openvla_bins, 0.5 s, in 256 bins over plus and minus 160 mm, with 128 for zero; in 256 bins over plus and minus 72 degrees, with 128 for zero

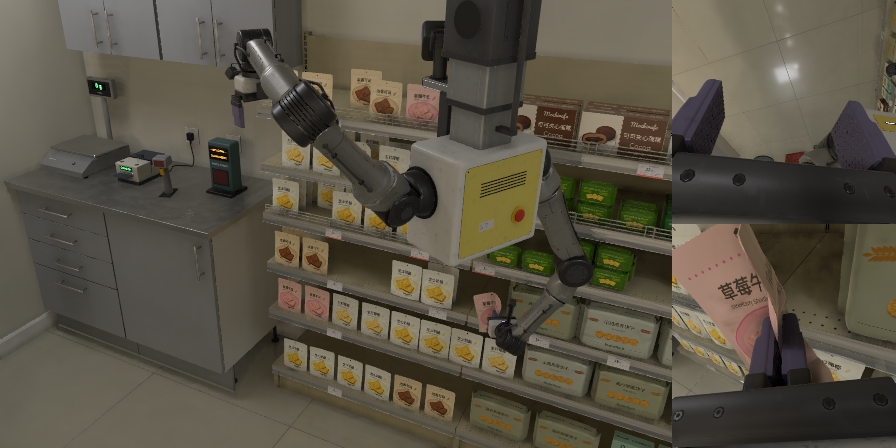R 558 322 2211, -3 -33 94, 100 -2 2, 3. L -187 -258 1544, 1 90 43, 83 -24 50, 94. Base. Camera 1342, -1 -90 -43

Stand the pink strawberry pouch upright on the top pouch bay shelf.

78 52 120 129 127 127 0 128 128 128 128 128 128 255 128 128 128
